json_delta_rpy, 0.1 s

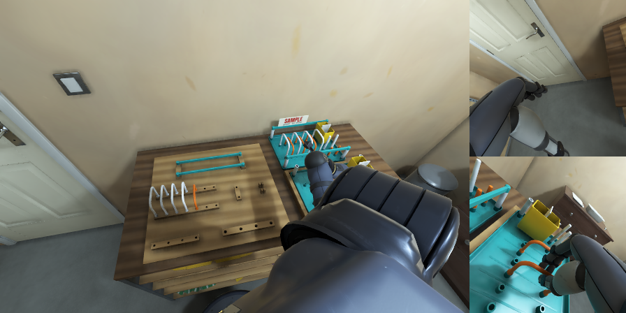R 170 -649 101, -14 -17 -98, -50 -84 21, 5, tips 14 37 125, 23 57 125, 6 57 126, -10 39 63, -21 39 56. L 392 317 430, 0 0 -100, -100 0 0, 96, tips 15 12 123, 21 -106 124, 4 -106 125, -13 -107 122, -28 -104 102. Base. Head -41 49. Camera 108 -52 759, 50 -44 -75, -66 -75 0

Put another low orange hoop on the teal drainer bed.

{"right": {"grip": 0.01, "thumb": {"thumb_x": -1.0, "thumb_y": -2.3, "thumb_z": 0.7}, "ring": {"ring_x": 0.2, "ring_y": -1.6, "ring_z": 0.0}}}
